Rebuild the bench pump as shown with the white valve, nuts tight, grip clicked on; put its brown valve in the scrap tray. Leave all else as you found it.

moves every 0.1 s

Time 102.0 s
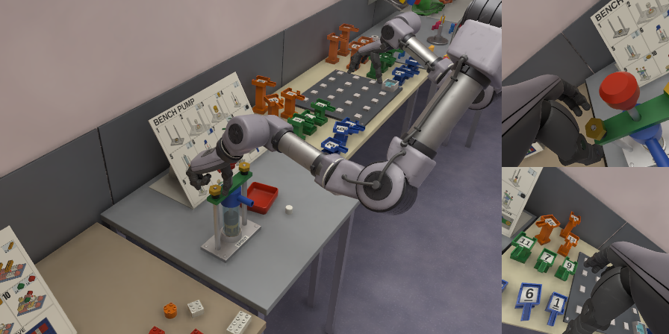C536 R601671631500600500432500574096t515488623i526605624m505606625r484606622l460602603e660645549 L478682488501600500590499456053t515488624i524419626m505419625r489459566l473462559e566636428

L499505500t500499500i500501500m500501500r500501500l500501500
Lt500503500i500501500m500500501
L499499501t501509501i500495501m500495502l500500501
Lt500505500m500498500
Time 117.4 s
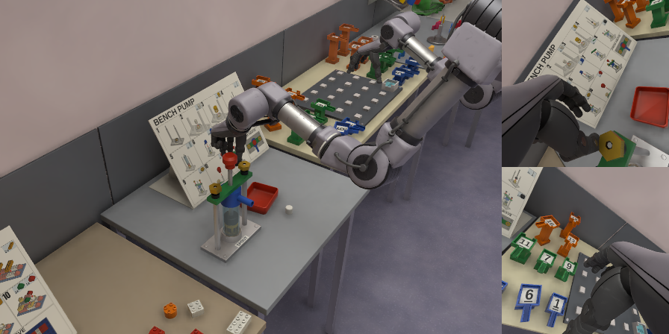C536 R600671631500600500432500574096t515488623i526605624m505606625r484606622l460602603e660645549 L490682519494599492541495409040t516476623i523421626m505421625r489460566l473463560e567642456

L502503484t493512502
L502502492t496511501
Lt501505500
Lt503501500
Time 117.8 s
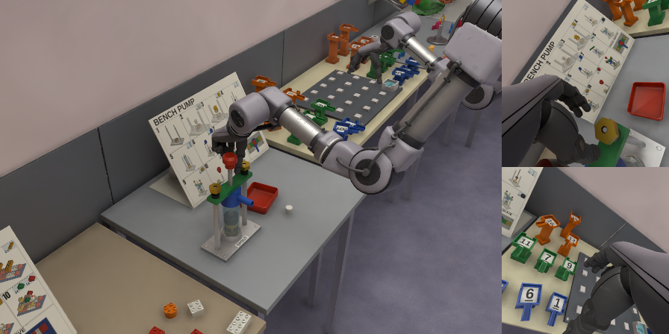C536 R601671631500600500432500574096t515488623i526605624m505606625r484606622l460602603e660645549 L491683516494599492541495409051t512487624i523421626m505421625r489460566l473463560e567642451

hold
L501500500t502499500
L511499501t501499500
L521499504
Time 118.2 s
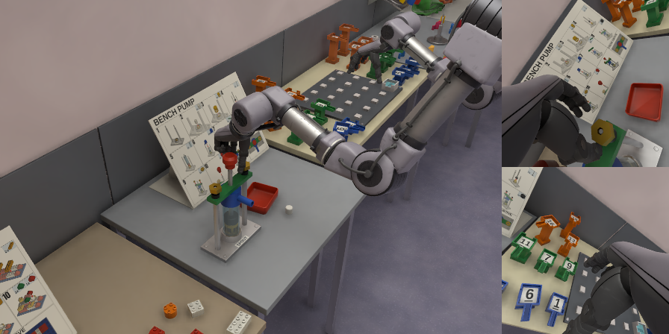C536 R601671631500600500432500574096t515488623i526605624m505606625r484606622l460602603e660645549 L494683517494599492541495409050t514487624i523421626m505421625r489460566l473463560e568643451

L522500510
L516500516
L506500520t503496500
L496499521t503493500
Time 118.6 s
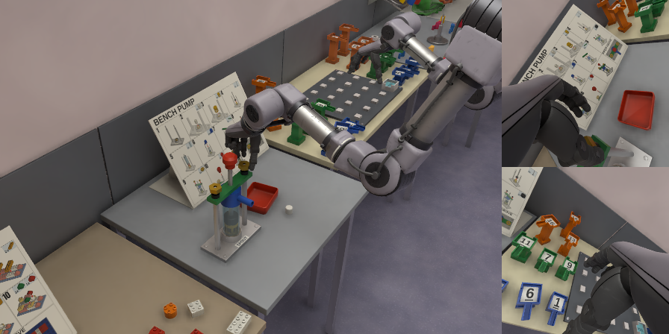C536 R601671631500600500432500574096t515488623i526605624m505606625r484606622l460602603e660645549 L499683523494599491541494409056t516492624i523421626m505421625r489460566l473463560e574645455

L485498514t502491500
L478498506t499490500
L477498494t495491500
L481499484
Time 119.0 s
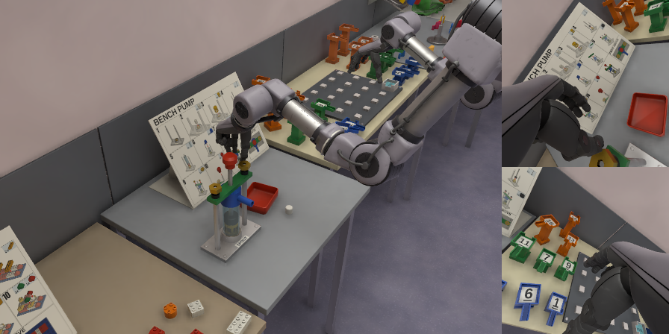C536 R601671631500600500432500574096t515488623i526605624m505606625r484606622l460602603e660645549 L492682525494600492541495409041t519477624i523421626m505421625r489460566l473463560e569643460

L493501478t492502500
L506502480t495506500
L516502488t498508500
L521501497t501508500
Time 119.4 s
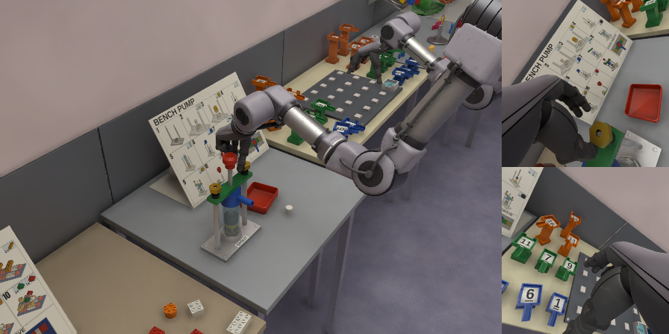C536 R600671631500600500432500574096t515488623i526605624m505606625r484606622l460602603e660645549 L495683517494599491541495409049t510485624i523421626m505421625r489460566l473463560e569643451

L520501508t503505500
L514500517t504501500
L502499520t504498500
L492499519t503495500
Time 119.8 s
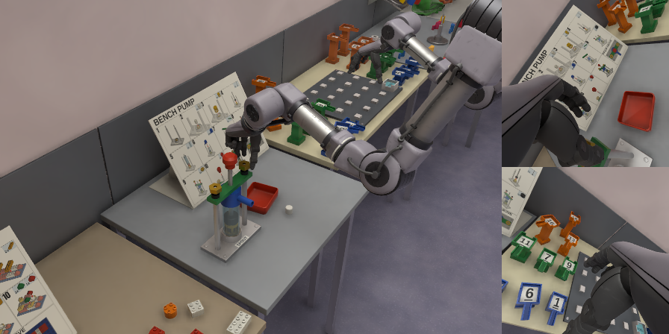C536 R601671631500600500432500574096t515488623i526605624m505606625r484606622l460602603e660645549 L499683523494599492541495409055t517491624i523421626m505421625r489460566l473463560e574645455

L483498512t501494500
L478498503t498493500
L477498498t494495500
L482500496t493501501
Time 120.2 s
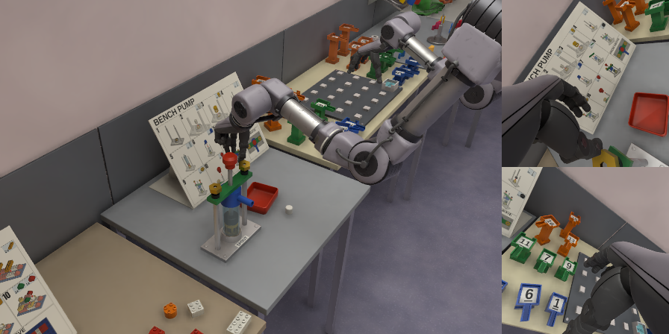C536 R601671631500600500432500574096t515488623i526605624m505606625r484606622l460602603e660645549 L491683525494599492541495409046t516482624i523421626m505421625r489460566l473463560e569643461

L491501497t495503501
Lt498503500
Lt500502500
Lt501501500
L500499500t501502500i500499500m500499500
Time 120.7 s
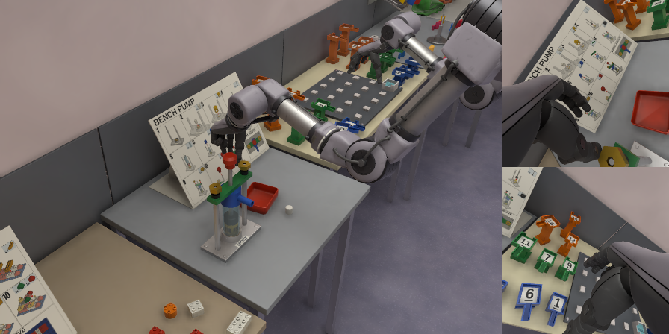C536 R601671631500600500432500574096t515488623i526605624m505606625r484606622l460602603e660645549 L490683525494599492541495409049t514485625i523421626m505421625r489460566l473463560e567642461

L500495500
L501489498500499500500t501501500
L504480490501495500500
L507473479502491499500
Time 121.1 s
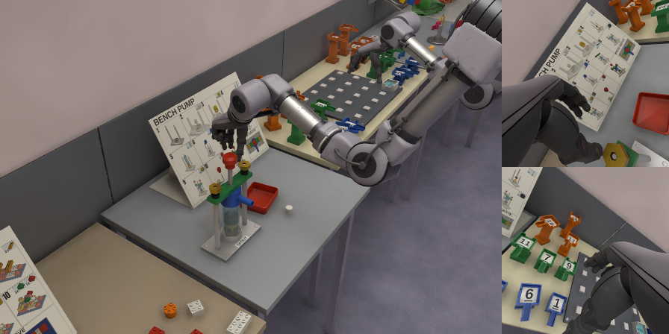C536 R601671631500600500432500574096t515488623i526605624m505606625r484606622l460602603e660645549 L491676522494600493545496411051t515487625i523420626m505420625r489460566l473463560e567642458

L507470467504487498500
L504470460505484497500
L499476461504485497500
L493482466504486498500
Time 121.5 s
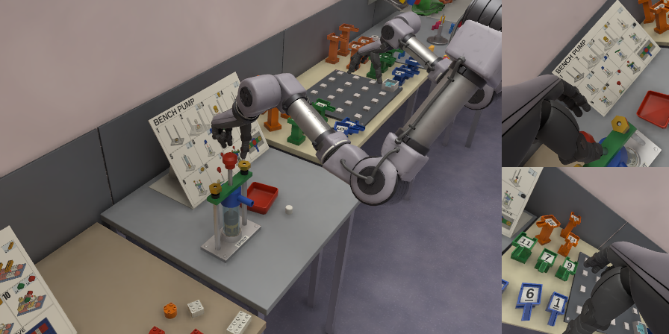C536 R601671631500600500432500574096t515488623i526605624m505606625r484606622l460602603e660645549 L492665506499600498564499423051t515487625i523420626m505420625r489460566l473463560e564638436

L491489477503490499500
L493495487502494499500
L496499495
hold
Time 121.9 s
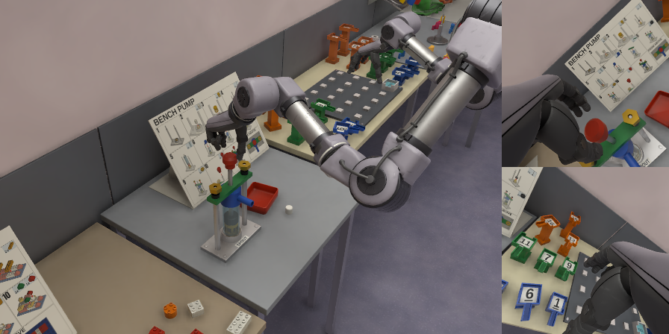C536 R601671631500600500432500574096t515488623i526605624m505606625r484606622l460602603e660645549 L489663501500600501570501428051t515487625i523420626m505420625r489460566l473463560e561632426

hold
hold
L500503500t500496500i500504500m500503500
L500506500t500495500i500505500m500505500
L500510500t500495500i500505500
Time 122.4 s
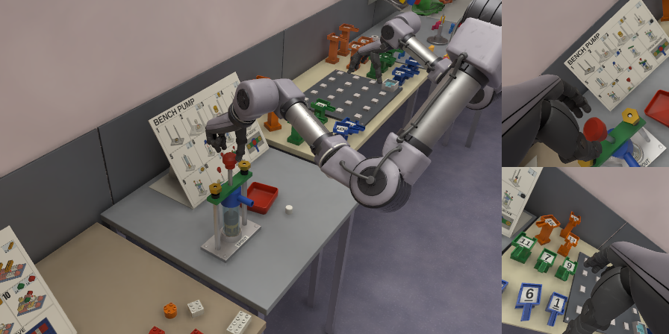C536 R601671631500600500432500574096t515488623i526605624m505606625r484606622l460602603e660645549 L489664501500600501569501428044t515483625i523424626m505423625r489460566l473463560e562633426

L500513500t500495500i499506500m500505501
L500512500t500496500i499506500m500505501
L500509500t500496500i499506500m500505500
L500504500499500500500t500495500i499506500m500506500
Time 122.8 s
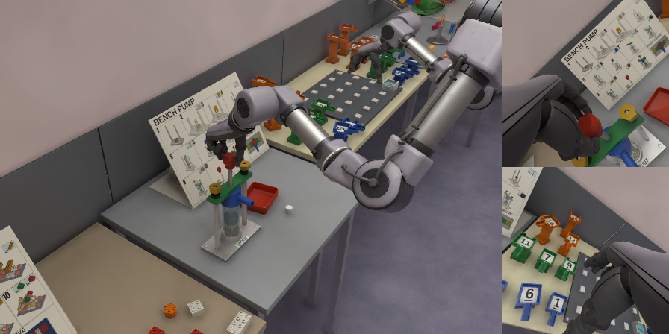C536 R601671631500600500432500574096t515488623i526605624m505606625r484606622l460602603e660645549 L489669501500600500569500428034t515479625i523430626m505429626r489460566l473463560e564635428

Lt500495500i500502500m500506500
Lt500500499m500506500
Lt501491498i499507498m500504498l500500499
Lt502474493i499515496m500510495r500499498l500500498
Lt503467489i499517495m500513494r500500497l500500497
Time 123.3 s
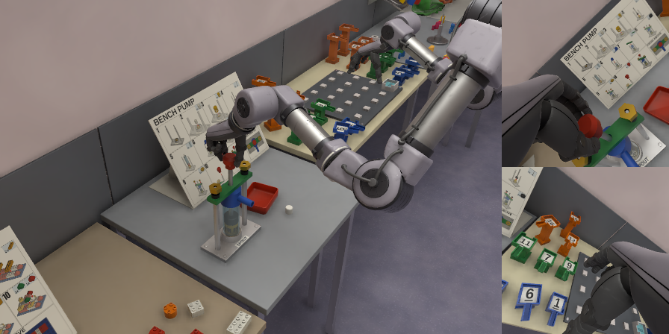C536 R601671631500600500432500574096t515488623i526605624m505606625r484606622l460602603e660645549 L489669501500600500569500428031t515478624i522432625m505432625r489460566l473462559e564635428

hold
Lr500500497l500500498
Lt503470490i499517495r500500497l500500498
L500496500l500500498
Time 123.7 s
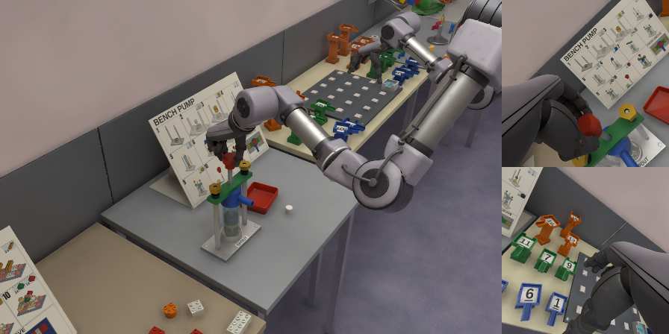C536 R601671631500600500432500574096t515488623i526605624m505606625r484606622l460602603e660645549 L489669501500600500570500428029t515477624i522432625m505432625r489460562l473462556e564635428

L500493500r500500497l500500498
L499491500t504468489i499518495m500515494l500500498
L499490500t505464486i498520494m500517493r500499497l500499498
Lt505460484i498522493m500518492l500499498
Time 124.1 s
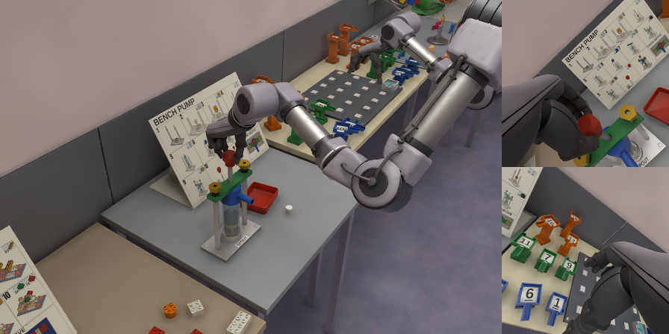C536 R601671631500600500432500574096t515488623i526605624m505606625r484606622l460602603e660645549 L490666501500600500570500428029t515477624i522432626m505432625r489460559l473462554e563634427

Lt505459482i498523492m500519491r500499498l500499498
L500497501r500499498
Ll500499499
L499498500
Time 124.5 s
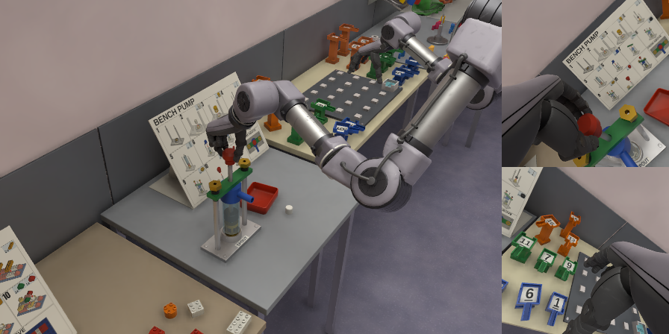C536 R601671631500600500432500574096t515488623i526605624m505606625r484606622l460602603e660645549 L490665501500600500570500428029t514476624i522432626m505432625r488458556l473461552e563634427

L499498500r500499499l500499499
L499493500
L500487500
L500481500
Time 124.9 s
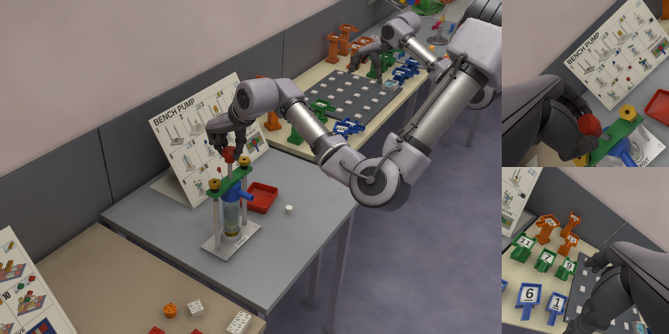C536 R601671631500600500432500574096t515488623i526605624m505606625r484606622l460602603e660645549 L490663501500600500570500428029t514476624i522432626m505432625r488457555l472460551e562633427

L499477500
L499480500
L499484500
L500492500
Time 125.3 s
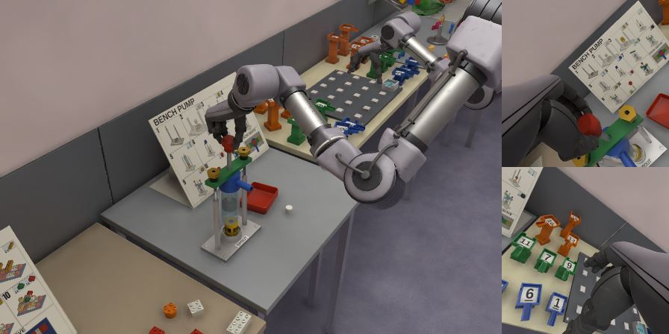C536 R601671631500600500432500574096t515488623i526605624m505606625r484606622l460602603e660645549 L489655501500600500570500428029t514476624i522432626m505432625r488457555l472460551e558629425

L500496500
hold
hold
Lt507459482m500520491l500499500
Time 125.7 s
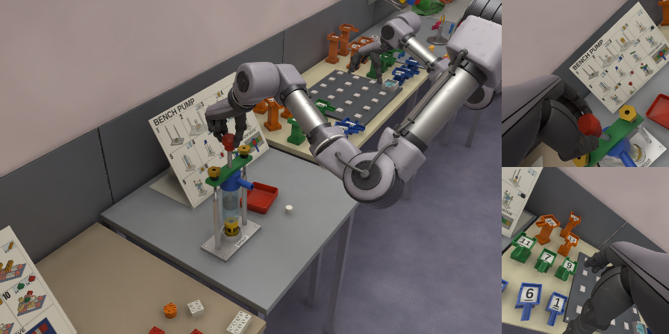C536 R601671631500600500432500574096t515488623i526605624m505606625r484606622l460602603e660645549 L490655501500600500570500428029t514476624i522432626m505432625r488457555l472460551e558629425

hold
hold
hold
hold
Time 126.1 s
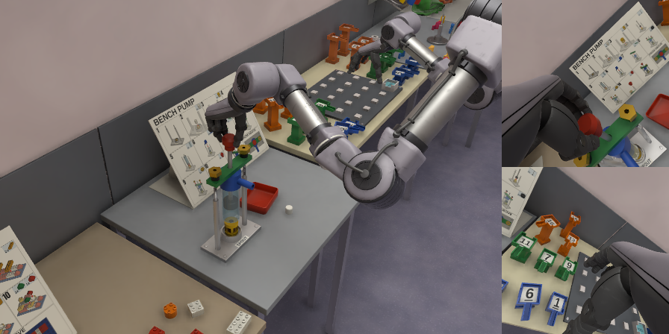C536 R601671631500600500432500574096t515488623i526605624m505606625r484606622l460602603e660645549 L490655501500600500570500428029t516476624i522432626m505432625r488457555l472459551e558629425

hold
hold
L497499502
L494500504
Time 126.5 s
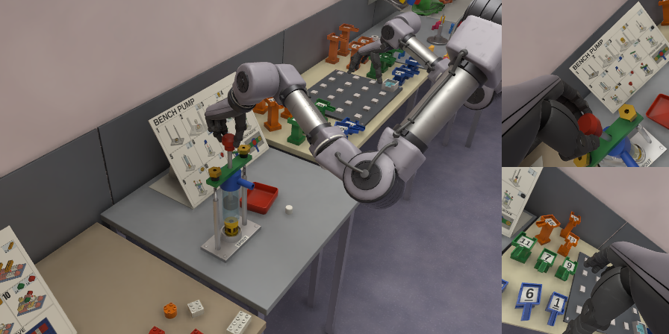C536 R601671631500600500432500574096t515488623i526605624m505606625r484606622l460602603e660645549 L489655501500600500570500428029t516476624i522432626m505432625r488457555l472459551e558629425

L489502507
L483504509
L477505513
L473507517
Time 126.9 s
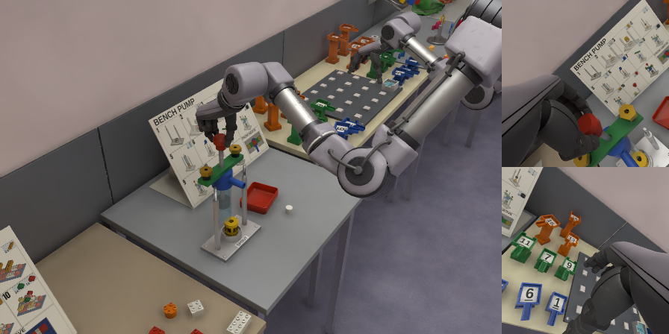C536 R601671631500600500432500574096t515488623i526605624m505606625r484606622l460602603e660645549 L482657505500600500570500428029t516476624i522432626m505432625r488457555l472459551e556632436

L469510520501500500500
L465513522
L465515521
L468516520
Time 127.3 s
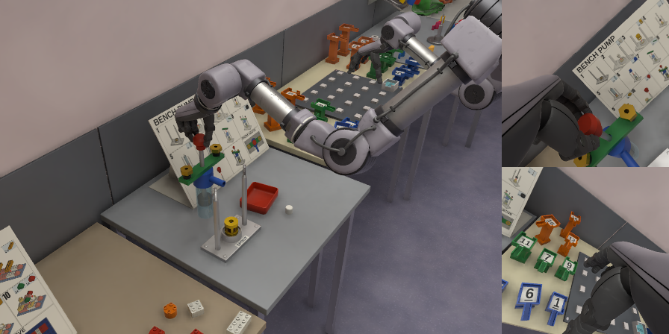C536 R601671631500600500432500574096t515488623i526605624m505606625r484606622l460602603e660645549 L468663514501600501569500428029t516476624i522432626m505432625r488457555l472459551e552631455

L475517516t505459482i498524491
L481518512
L489518506
L494516503
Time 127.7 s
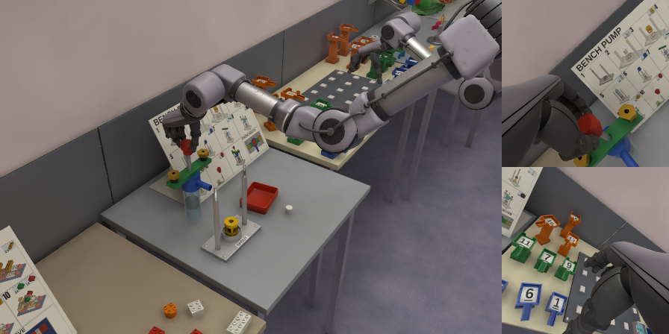C536 R601671631500600500432500574096t515488623i526605624m505606625r484606622l460602603e660645549 L460672520501600501569500428029t516476624i522432626m505432625r488457555l472459551e548627467

L498512501
L499507500
hold
hold
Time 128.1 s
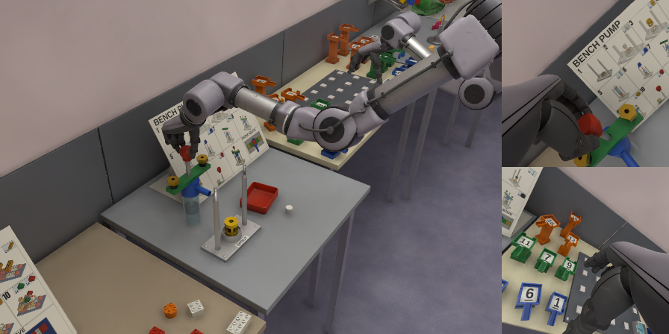C536 R601671631500600500432500574096t515488623i526605624m505606625r484606622l460602603e660645549 L460676520501600501569500428029t515476624i522432626m505432625r488457555l472459551e549627468

hold
hold
hold
L499501500t502474492i499515496m500512496
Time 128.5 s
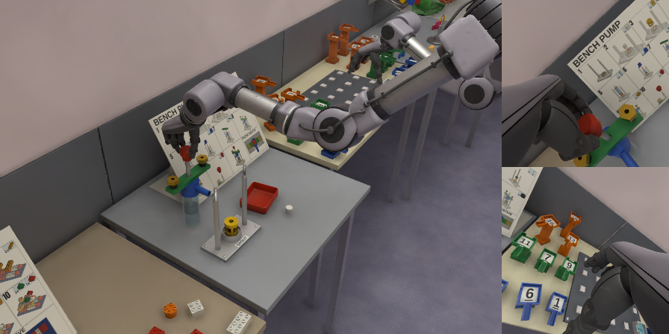C536 R601671631500600500432500574096t515488623i526605624m505606625r484606622l460602603e660645549 L460676520500600501570500428029t515476624i522432626m505432625r488457555l472459551e549627468

L499503500t500495499i500503499m500502499
Lt500501500i500499500m500499500
hold
Lt500500499i500499500m500499500
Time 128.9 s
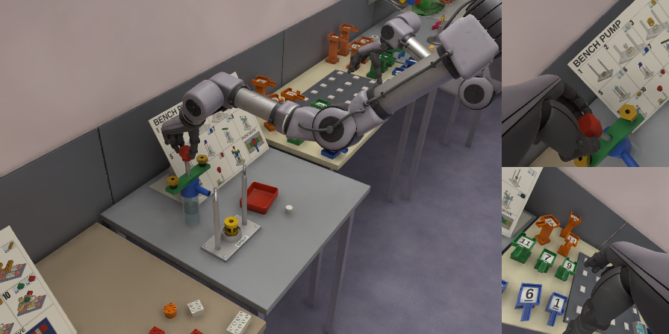C536 R601671631500600500432500574096t515488623i526605624m505606625r484606622l460602603e660645549 L459676520500600501570500428033t515479624i523430626m505431625r488457555l472459551e549627468

Li500499500m500499500
Lt500503500i500496500m500496500
L501499500t500505500i501494500m500494500r500501503l500501502
L501493500t500507501i501493500m500491500r500502506l500501504
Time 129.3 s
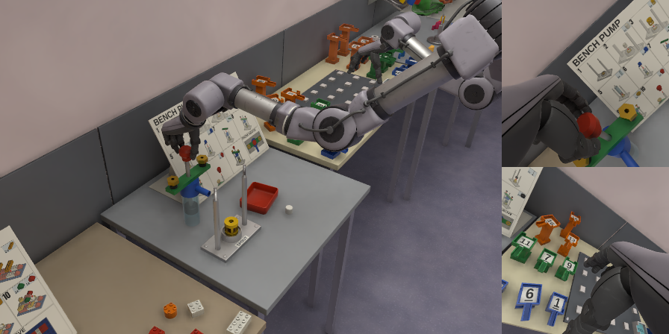C536 R601671631500600500432500574096t515488623i526605624m505606625r484606622l460602603e660645549 L460676520500600501570500428039t515481624i523426626m505427625r488458556l472460551e549627468

L501486499t500507501i501492500m500490500r500503507l500501504
L503480498499500501500t500507501i501493500m500491500r500502506l500501505
L509479496499500502500t500504500m500496500r500500505l500501504
L517483492498500502500l500501504
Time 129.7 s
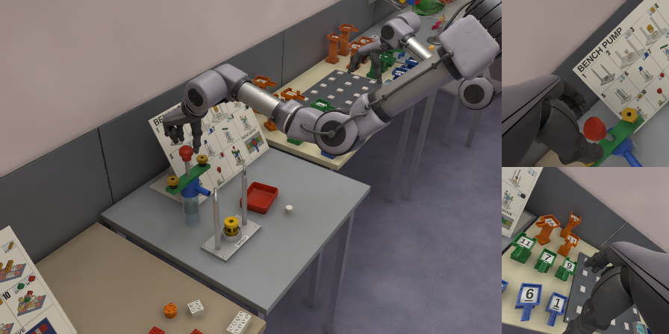C536 R601671631500600500432500574096t515488623i526605624m505606625r484606622l460602603e660645549 L461668519498600500570501428056t515489625i524418626m505417625r489460564l473461557e550629465

L525493487497500502500l500501503
L531502482497500503500r500500501
L535513479496500503500
L534524479496500503500
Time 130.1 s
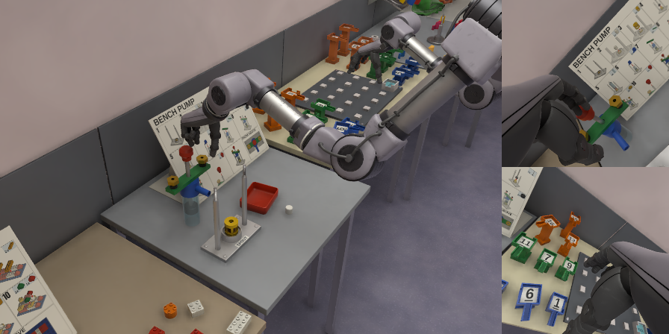C536 R601671631500600500432500574096t515488623i526605624m505606625r484606622l460602603e660645549 L474669512494600495570500428057t515489625i524417626m505417625r489460566l473462560e559637452

L531534481496500503500
L527541484497500503500
L522545487498501503500
L516548490498501502500
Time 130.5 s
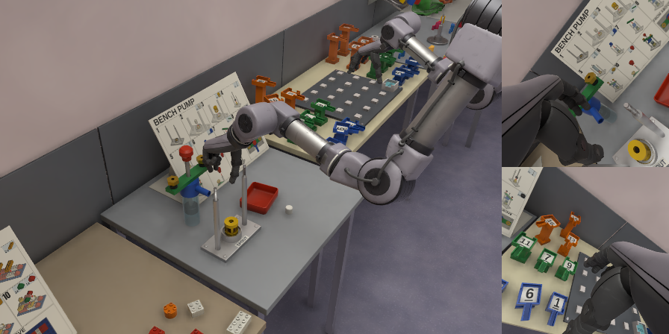C536 R601671631500600500432500574096t515488623i526605624m505606625r484606622l460602603e660645549 L485685504489599490569501428057t515489625i524417626m505417625r489460566l473462560e572643443

L512550493498500502500
L509550496498500502500
L506548497
L503542499499500501500
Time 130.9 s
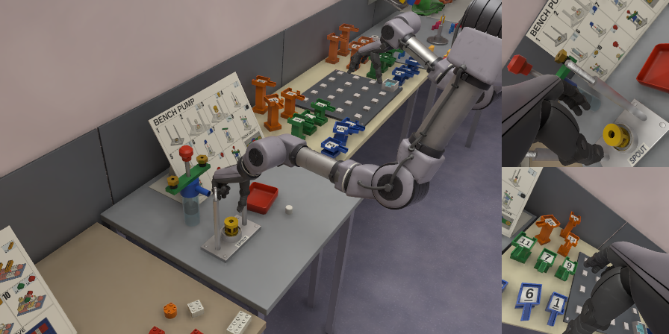C536 R601671631500600500432500574096t515488623i526605624m505606625r484606622l460602603e660645549 L489707502487598488569500428057t515489625i524417626m505417625r489460566l473462560e579647446

L501531500
L501520501
L500511500
L500505499
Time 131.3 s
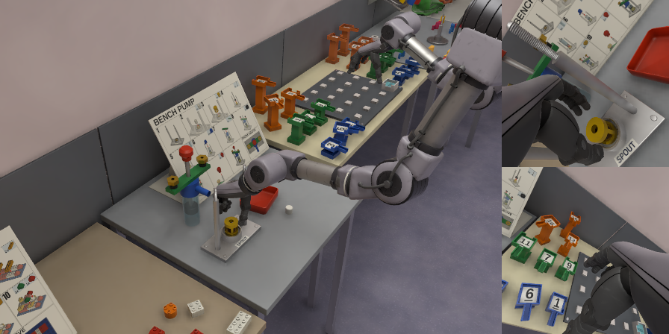C536 R601671631500600500432500574096t515488623i526605624m505606625r484606622l460602603e660645549 L490717502486598487569500428057t515489625i524417626m505417625r489460566l473462560e579648450

hold
L500500500
hold
hold
L500505500t500499500i500501500m500502500
